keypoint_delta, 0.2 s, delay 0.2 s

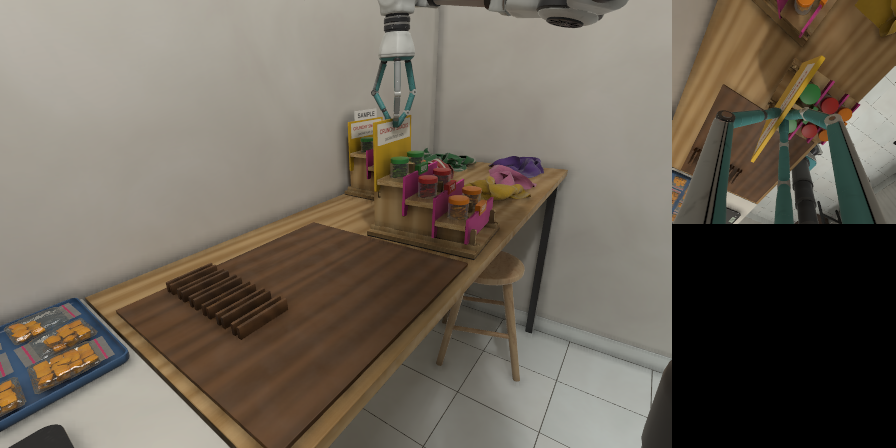R 144 96 923, -1 100 2, 82 2 -57, 1, tips 0 -10 198, 2 3 198, -6 3 197. Base. Camera 370, -2 36 93, 100 6 0

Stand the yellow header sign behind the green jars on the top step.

R500512499493500506505501497t500515495i484486491m515491493
